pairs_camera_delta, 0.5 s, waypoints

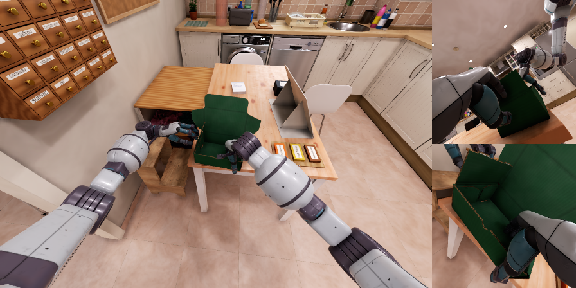R 80 84 815, 5 69 72, -15 -71 69, 103, tips 22 -4 153, 29 119 155, 6 120 154. L -122 -23 830, 83 42 37, -55 53 64, 40, tips 21 -27 153, 29 -87 154, 6 -88 154. Base. Head 4 48. Camera 1425, 0 -67 -74

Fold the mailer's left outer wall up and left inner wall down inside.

R: position x=+0 y=+11 z=+8 rotation rx=-2.5 ry=+0.6 rz=-0.5 grip=+1 thumb thumb_x=+0 thumb_y=+0 thumb_z=+0 index index_x=+1 index_y=-1 index_z=+0 middle middle_x=+1 middle_y=+0 middle_z=+2 | L: position x=+31 y=+4 z=-6 rotation rx=+0.6 ry=+0.3 rz=+4.6 grip=+1 thumb thumb_x=+0 thumb_y=+0 thumb_z=+0 index index_x=+1 index_y=-4 index_z=+1 middle middle_x=+0 middle_y=+0 middle_z=+0 | head pan=+0.1 tilt=+0.0
